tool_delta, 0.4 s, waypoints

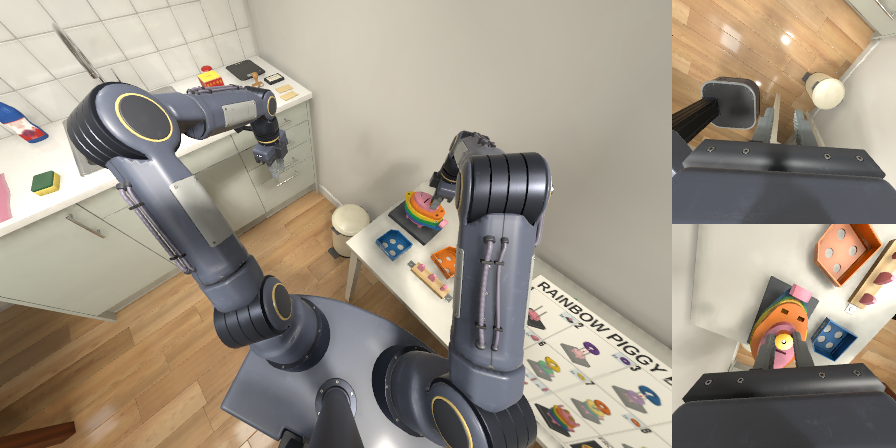R 329 594 458, 0 100 0, -33 0 -94, 24. L -189 530 539, 0 100 0, 37 0 93, 29. Base. Camera 750, 0 85 53, 100 0 0

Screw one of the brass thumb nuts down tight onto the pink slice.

R500500501501500608476 L500500500
